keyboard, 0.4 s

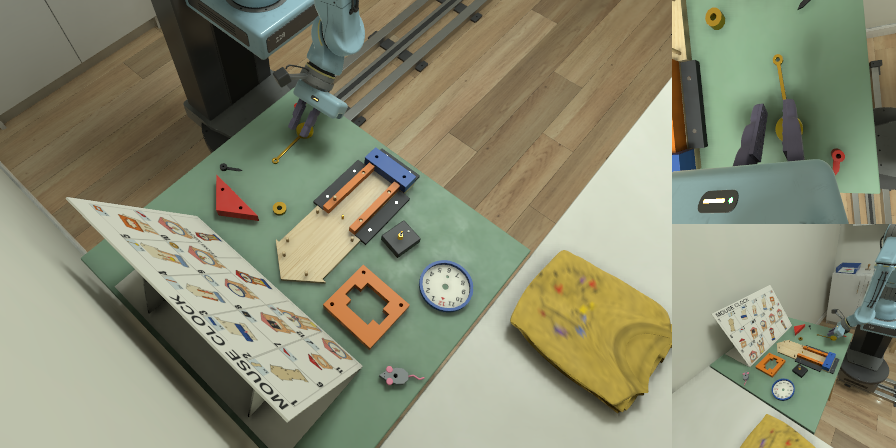R -70 806 643, -43 71 -56, -78 1 62, 20. Base. Camera 1610, 1 89 46, 100 -1 0

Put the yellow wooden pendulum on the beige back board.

> a4 f3 s2 x1
